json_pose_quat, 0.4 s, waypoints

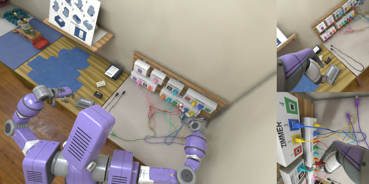R 526 -539 234, 85 51 -11, 0 -21 -98, 2, tips 14 33 125, 19 56 126, 7 45 62, -10 43 56. L 459 220 264, 0 -1 -100, -82 57 -1, 15, tips 15 -25 124, 15 -68 125, 6 -43 75, -10 -40 67. Base. Camera 9 -191 1251, 51 -3 -86, 12 -99 10
{"right": {"position": [0.526, -0.539, 0.234], "rotation": [0.549, -0.679, 0.308, -0.378], "gripper": 0.002, "thumb": [0.014, 0.033, 0.125], "index": [0.019, 0.056, 0.126], "middle": [0.007, 0.045, 0.062], "ring": [-0.010, 0.043, 0.056]}, "left": {"position": [0.459, 0.220, 0.264], "rotation": [0.001, 0.462, -0.887, 0.003], "gripper": 0.015, "thumb": [0.015, -0.025, 0.124], "index": [0.015, -0.068, 0.125], "middle": [0.006, -0.043, 0.075], "ring": [-0.010, -0.040, 0.067]}, "base": [0.000, 0.000, 0.000]}

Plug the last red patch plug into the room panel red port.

{"right": {"position": [0.526, -0.539, 0.233], "rotation": [0.549, -0.679, 0.307, -0.379], "gripper": 0.000, "thumb": [0.019, 0.048, 0.121], "index": [0.019, 0.042, 0.121], "middle": [0.006, 0.045, 0.063], "ring": [-0.010, 0.044, 0.056]}, "left": {"gripper": 0.016, "thumb": [0.015, -0.025, 0.125], "index": [0.016, -0.068, 0.126], "middle": [0.006, -0.043, 0.074]}}
